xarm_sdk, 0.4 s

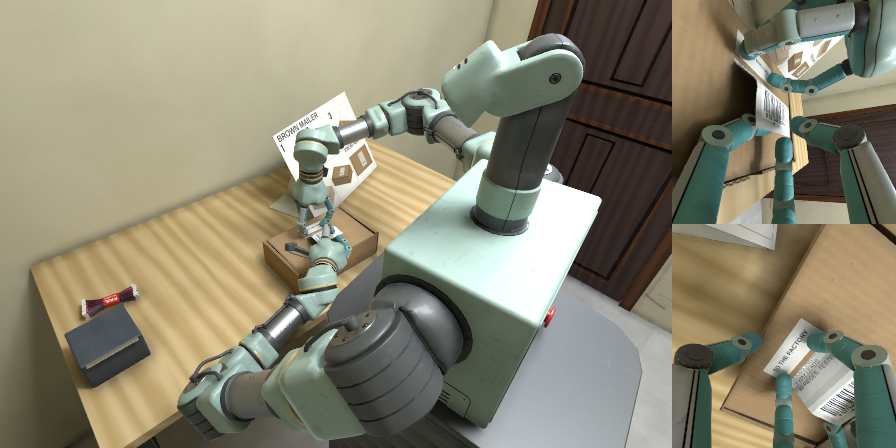R 532 -204 93, 7 -1 -100, -98 20 -7, 50, tips 0 -33 147, 28 17 147, -28 16 147. L 434 -182 108, 53 -82 -22, 30 -6 95, 17, tips 0 15 147, 15 -10 147, -13 -8 147. Base. Camera -64 429 773, 49 -61 -62, -78 -63 1
right.set_servo_cartesian([532.0, -204.0, 93.2, -176.0, 0.1, -101.6])
right.set_gripper_position(297)
right.move_thumb(0.0, -33.0, 146.8)
right.move_index(28.4, 17.3, 146.6)
right.move_middle(-28.0, 15.8, 146.7)
left.set_servo_cartesian([433.9, -182.0, 108.2, 103.2, 12.5, 35.6])
left.set_gripper_position(99)
left.move_thumb(0.0, 15.3, 147.0)
left.move_index(15.0, -10.2, 146.5)
left.move_middle(-13.3, -7.9, 146.9)
base.move(0.0, 0.0, 0.0)

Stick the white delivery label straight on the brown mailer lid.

right.set_servo_cartesian([531.9, -204.1, 87.2, -175.8, -0.1, -101.5])
right.set_gripper_position(312)
right.move_thumb(0.0, -32.7, 146.6)
right.move_index(27.4, 16.6, 147.1)
right.move_middle(-31.3, 18.0, 148.2)
left.set_servo_cartesian([408.4, -175.0, 107.4, 103.2, 12.5, 30.6])
left.set_gripper_position(103)
left.move_thumb(0.0, 15.4, 147.1)
left.move_index(15.7, -7.7, 147.1)
left.move_middle(-13.6, -7.8, 146.9)
